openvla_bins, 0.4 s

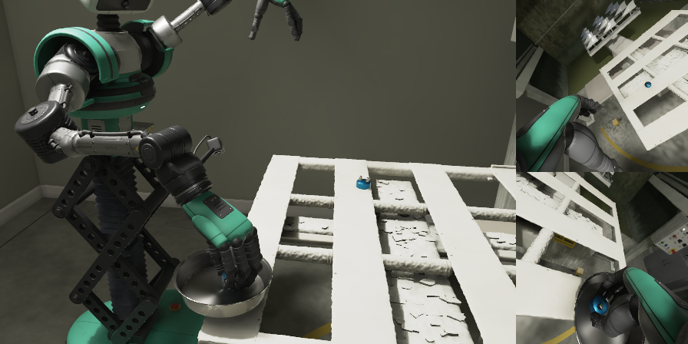R -40 158 684, 0 92 38, 87 19 -46, 27, tips 15 26 124, 21 69 125, 4 68 125, -12 64 122, -28 66 110. L 44 -359 1143, 0 93 38, -99 -6 16, 96, tips 15 12 123, 21 -106 124, 4 -106 125, -13 -107 122, -28 -104 102. Camera 431, 0 -93 -38

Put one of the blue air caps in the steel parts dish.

129 113 123 127 128 128 89 128 122 129 128 133 129 128 133 129 128 130 128 128 130 128 128 128 128 128 128 128 255 128 128 128 128 128 128 128 128 128 128 128 128 128 128 128
